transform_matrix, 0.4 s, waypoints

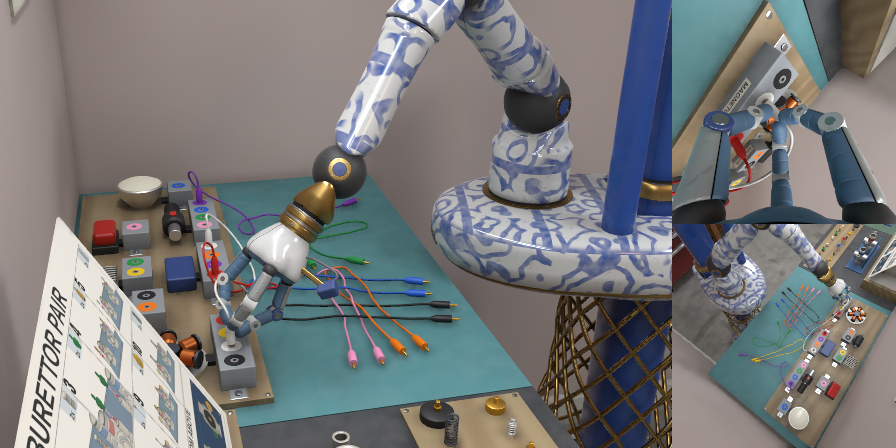R 531 434 904, 57 38 -73, 62 37 69, 10, tips 0 -23 146, 8 -3 140, -8 -2 140. Base. Camera 351 1390 1476, 4 -91 -41, -100 -4 1
matrix: -0.530 0.625 0.573 0.531 0.848 0.372 0.378 0.434 0.023 0.686 -0.727 0.904; gripper: 0.010; thumb: 0.000 -0.023 0.146; index: 0.008 -0.003 0.140; middle: -0.008 -0.002 0.140
base: 0.000 0.000 0.000

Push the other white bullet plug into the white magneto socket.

matrix: -0.531 0.627 0.570 0.528 0.847 0.374 0.377 0.432 0.023 0.683 -0.730 0.890; gripper: 0.017; thumb: 0.000 -0.025 0.147; index: -0.011 -0.006 0.128; middle: 0.011 -0.006 0.128
